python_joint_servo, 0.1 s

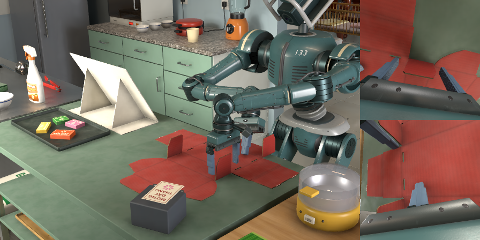R joints 66 17 -85 116 -143 84 -88, 416 51 18, 50 27 -82, 14 -96 -23, 0. L joints 93 15 -102 58 -81 82 -47, 587 108 43, 0 0 -100, 100 2 0, 105. Torso joints 360. Base. Camera 1680 1146 777, -62 -70 -36, -74 67 -3
right.servo_j([1.159, 0.304, -1.485, 2.027, -2.504, 1.472, -1.541])
right.gripper.move(0.000)
left.servo_j([1.627, 0.266, -1.785, 1.011, -1.415, 1.436, -0.827])
left.gripper.move(0.105)
torso.move(0.360)
base.move(0.000, 0.000, 0.000)

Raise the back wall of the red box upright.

right.servo_j([1.144, 0.307, -1.499, 2.012, -2.493, 1.458, -1.548])
left.servo_j([1.630, 0.267, -1.784, 1.017, -1.414, 1.438, -0.824])
torso.move(0.359)
